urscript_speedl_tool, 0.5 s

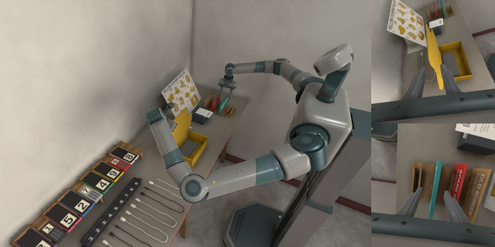R 334 989 1483, 0 100 -1, -89 0 46, 60. L -68 787 923, 18 73 66, 87 20 -45, 40. Base. Camera 1096, 1 64 77, 100 -2 0

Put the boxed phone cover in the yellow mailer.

speedl(in_tool([-0.001, 0.000, 0.032, 0.00, 0.00, 0.00]), a=5) # right
rq_move(135) # right
speedl(in_tool([0.000, 0.000, 0.000, 0.00, 0.00, 0.00]), a=5) # left
rq_move(175) # left
set_base([0.000, 0.000, 0.000])
